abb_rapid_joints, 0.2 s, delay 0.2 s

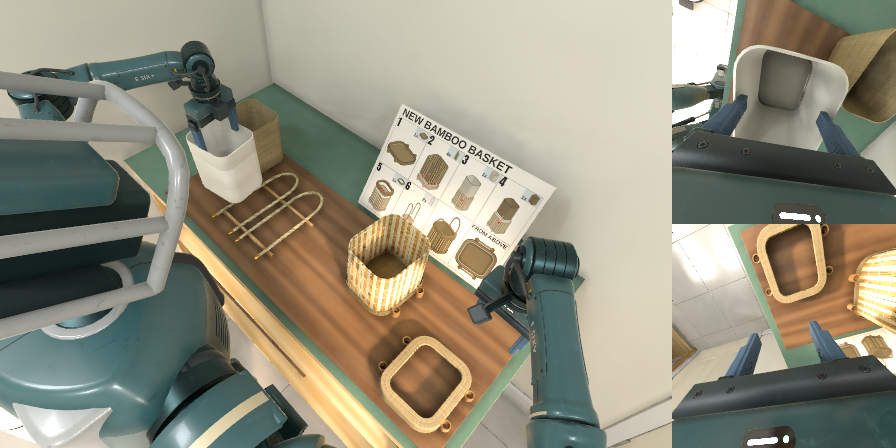R joints 103 59 -98 94 -83 92 -141, 479 -331 234, -1 1 -100, 8 100 0, 68. L joints 119 74 -118 97 -83 90 -59, 432 436 227, 1 2 -100, 99 17 1, 97. Torso joints 418. Base. Camera 73 -358 901, 43 45 -78, 72 -70 0
T_ROB_R: MoveAbsJ [102.5,59.1,-98.3,93.7,-82.8,92.4,-141.0], vmax, fine, tool0;
T_ROB_R: g_MoveTo 67.7;
T_ROB_L: MoveAbsJ [119.2,74.1,-117.7,97.1,-83.4,89.5,-59.1], vmax, fine, tool0;
T_ROB_L: g_MoveTo 97.4;
Set_torso [418.4];
Set_base [0.0,0.0,0.0];

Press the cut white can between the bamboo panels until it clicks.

T_ROB_L: MoveAbsJ [121.7,62.3,-115.7,102.0,-76.2,90.4,-28.3], vmax, fine, tool0;
T_ROB_L: g_MoveTo 102.3;
Set_base [-0.2,0.1,0.0];
